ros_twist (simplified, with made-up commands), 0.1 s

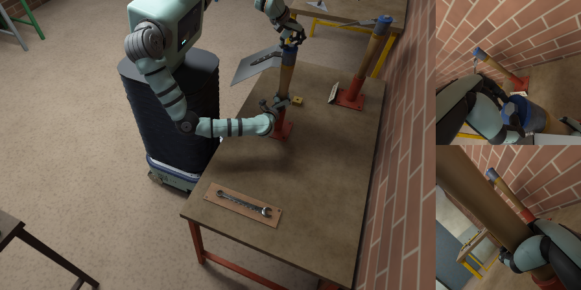R 496 34 845, -47 88 0, 88 47 0, 0, tips 13 39 102, 18 47 102, 4 38 103. L 513 1 1078, 1 0 -100, -72 -69 0, 14, tips 14 -21 90, 15 -58 91, 5 -37 62. Base. Camera 674 -906 1657, -28 56 -78, 91 42 -3

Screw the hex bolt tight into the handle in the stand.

right_twist: {linear: {x: 0.000, y: 0.000, z: 0.000}, angular: {x: 0.00, y: 0.00, z: 0.00}}
right_gripper: {position: 0.000}
right_thumb: {thumb_x: 0.000, thumb_y: 0.000, thumb_z: 0.000}
right_index: {index_x: 0.000, index_y: 0.000, index_z: 0.000}
right_middle: {middle_x: 0.000, middle_y: 0.000, middle_z: 0.000}
left_twist: {linear: {x: -0.001, y: 0.003, z: 0.000}, angular: {x: 0.00, y: 0.00, z: 0.00}}
left_gripper: {position: 0.015}
left_thumb: {thumb_x: 0.000, thumb_y: 0.000, thumb_z: 0.000}
left_index: {index_x: 0.000, index_y: 0.000, index_z: 0.000}
left_middle: {middle_x: 0.000, middle_y: 0.000, middle_z: 0.000}
cmd_vel: {linear: {x: 0.000, y: 0.000}, angular: {z: 0.00}}
